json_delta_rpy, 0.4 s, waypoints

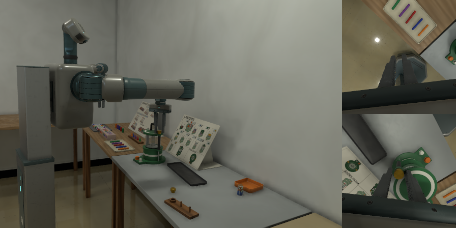R 584 -7 972, 0 0 -100, -59 81 0, 35. L 392 436 1076, 0 0 -100, 67 -74 0, 16. Base. Camera -354 -1345 1348, 60 78 -16, 80 -60 4

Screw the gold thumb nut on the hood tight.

{"right": {"position": {"x": -0.3, "y": 0.6, "z": -0.4}, "rotation": {"roll": -0.4, "pitch": -0.1, "yaw": 23.1}, "grip": 0.00}, "left": {"position": {"x": 0.1, "y": 0.0, "z": 0.0}}, "base": {"forward": 0.0, "left": 0.1, "turn_left": 0.0}}
